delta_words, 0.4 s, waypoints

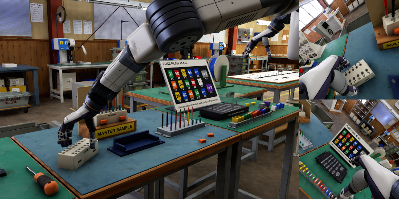R 547 51 1380, 0 100 0, -80 0 59, 96, tips 15 -12 123, 21 106 124, 4 106 125, -13 107 122, -28 104 102. L -217 318 825, 0 100 0, 95 0 -31, 71, tips 15 -5 125, 21 -90 126, 4 -91 125, -12 -91 122, -27 -93 108. Base. Camera 372, 0 20 98, 100 -2 0

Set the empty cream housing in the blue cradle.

R right 0 L down 7 tipaway 0 open 1t500501499i500500499m500501500r500501500l500501501 B500500500
